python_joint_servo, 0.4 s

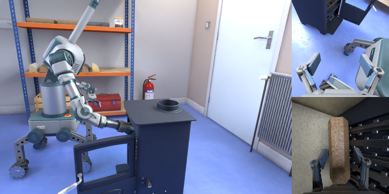R joints 53 22 -31 59 -29 -35 -34, 714 -366 269, 75 -33 -57, -63 -12 -77, 66. L joints -10 40 -16 136 -121 40 -41, 279 93 409, 27 -78 -57, -86 -46 22, 96. Torso joints 11. Base. Camera 464 -1422 946, 16 95 -28, 99 -15 3
right.servo_j([0.921, 0.381, -0.540, 1.029, -0.504, -0.618, -0.593])
right.gripper.move(0.066)
left.servo_j([-0.176, 0.695, -0.287, 2.365, -2.114, 0.690, -0.718])
left.gripper.move(0.096)
torso.move(0.011)
base.move(0.000, 0.000, 0.000)

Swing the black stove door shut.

right.servo_j([0.736, 0.440, -0.451, 1.352, -0.658, -0.685, -0.457])
